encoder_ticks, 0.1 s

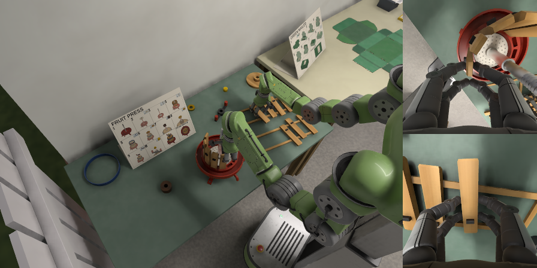R joints 18 34 -2 52 148 101 59, 571 -356 -17, 0 -1 -100, 31 95 -1, 28, tips 18 -22 147, 18 22 147, -18 22 147, -18 -22 147. L joints -15 -10 62 61 61 -149 -147, 488 85 162, 0 -1 -100, 73 -69 1, 10, tips 19 12 147, 18 -14 147, -18 -7 146, -18 7 146. Torso joints 780. Base. Camera 201 627 1220, 36 -43 -83, -77 -63 0
2250,2436,2024,2641,3736,3198,2722,28,18,-22,147,18,22,147,-18,22,147,-18,-22,147,1875,1932,2757,2746,2744,354,373,10,19,12,147,18,-14,147,-18,-7,146,-18,7,146,780,0,0,2048

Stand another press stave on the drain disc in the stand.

2250,2436,2024,2641,3736,3198,2722,12,18,-18,146,18,14,145,-18,15,145,-18,-14,145,1873,1932,2757,2746,2744,354,371,12,19,14,147,18,-15,147,-18,-8,146,-18,8,146,780,0,0,2048
